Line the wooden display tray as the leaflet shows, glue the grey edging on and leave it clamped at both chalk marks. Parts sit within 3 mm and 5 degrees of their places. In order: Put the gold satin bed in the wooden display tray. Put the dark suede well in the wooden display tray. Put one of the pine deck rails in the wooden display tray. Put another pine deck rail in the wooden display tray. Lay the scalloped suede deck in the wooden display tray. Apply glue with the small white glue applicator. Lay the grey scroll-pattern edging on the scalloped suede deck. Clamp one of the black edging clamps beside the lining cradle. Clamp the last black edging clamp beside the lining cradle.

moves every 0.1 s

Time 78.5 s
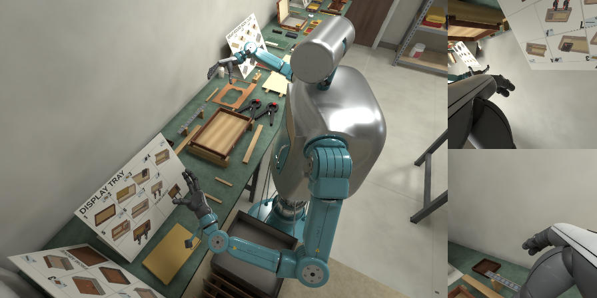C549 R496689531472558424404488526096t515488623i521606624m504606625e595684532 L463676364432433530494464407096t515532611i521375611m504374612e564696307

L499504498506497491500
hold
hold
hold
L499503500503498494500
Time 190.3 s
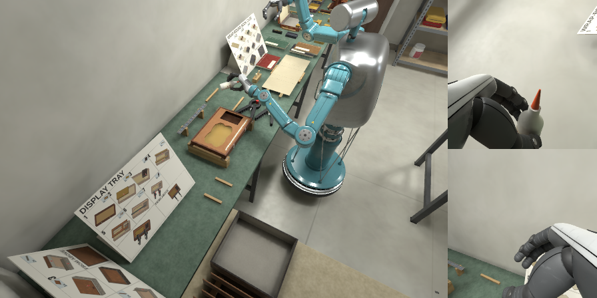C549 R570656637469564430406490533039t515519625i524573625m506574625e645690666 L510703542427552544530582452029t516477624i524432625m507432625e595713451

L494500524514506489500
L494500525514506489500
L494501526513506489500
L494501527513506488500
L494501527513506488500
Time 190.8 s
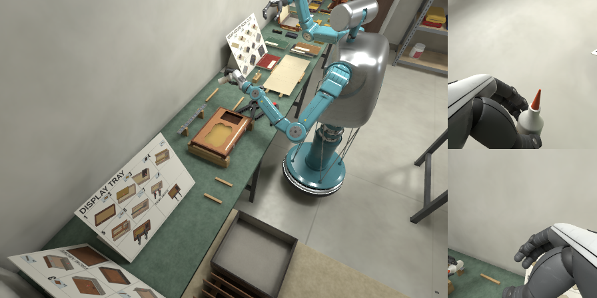C549 R570656637469564430406490533039t515519625i524573625m506574625e645690666 L508704557444552565544584469029t516477624i524432625m507432625e587717462

L494502529512506487500
L494503531511506486500
L494503533510506486500
L494503534509506485500
L493504535508505484500
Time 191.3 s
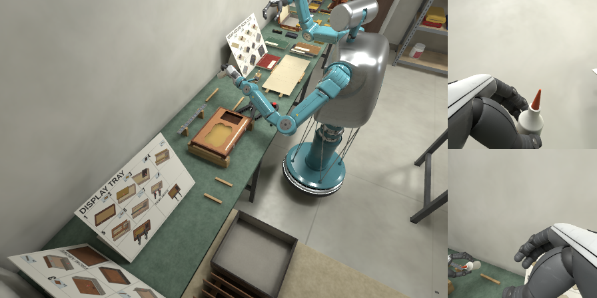C549 R570656637469564430406490533039t515519625i524573625m506574625e645690666 L505705575466550580563575479029t516477624i524432625m507432625e579717474

L493505536507505484500e482492527
L494506539506504483500e483492530
L494507540505502483500e485495534
L494509541504500482500e491501540
L493510542503497482500e496504546
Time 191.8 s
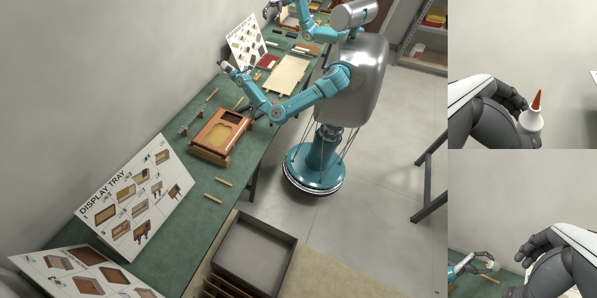C549 R570656637469564430406491533039t515519625i524573625m506574625e645690666 L502709597486549586583554483029t516477624i524432625m507432625e570715492

L494510541502494483500e502506551
L495511540500492483500e506506553
L495512537498490484500
L495513534497489485500
L495513531497488486500
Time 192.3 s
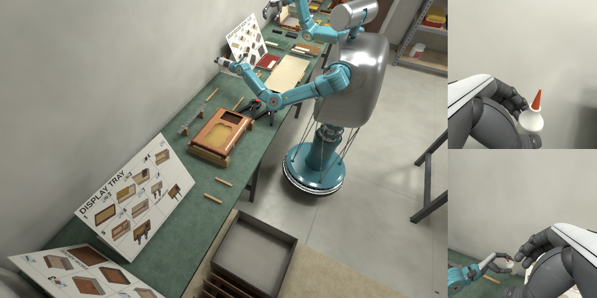C549 R570656637469564430406490533039t515519625i524573625m506574625e645690666 L499716617488553584596526497029t516477624i524432625m507432625e572716519

L496515529497487486500
L496518525497487486500
L497520521497488486500
L498520514497490488500e503483524
L499518507497492491500e499487513
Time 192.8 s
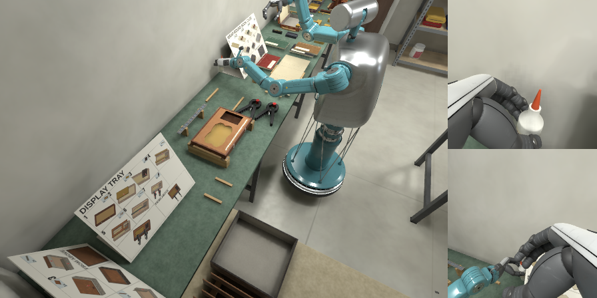C549 R570656637469564430406490533039t515519625i524573625m506574625e645690666 L497726628486560578599503516029t516477624i524432625m507432625e576708539

L499510501498495495500e499493505
L500504500
hold
hold
L501507499e499501497
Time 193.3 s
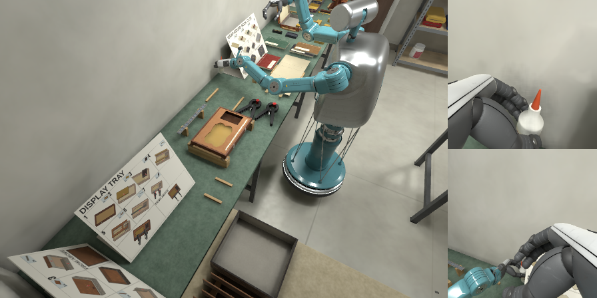C549 R570656637469564430406490533039t515519625i524573625m506574625e645690666 L497728628485562577598500519029t516477624i524432625m507432625e576707540

L502515499499500500500e498502496
L502520499e500503498
L501518499
L501514499
L501509500
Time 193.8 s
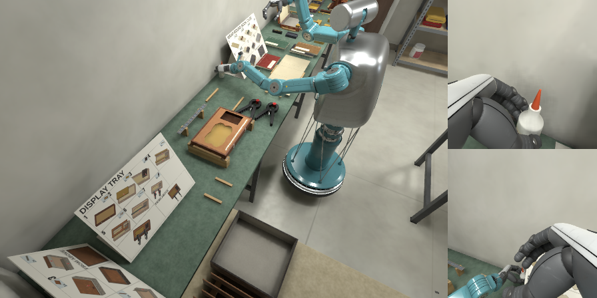C549 R570656637469564430406490533039t515519625i524573626m506574625e645690666 L498736628485562577598500519029t516477624i524432625m507432625e576708539

L500505500
hold
hold
Lt501484496i499508498m499508497
Lt500494499i500503499m500503499
Lt500501500i500499500m500499500
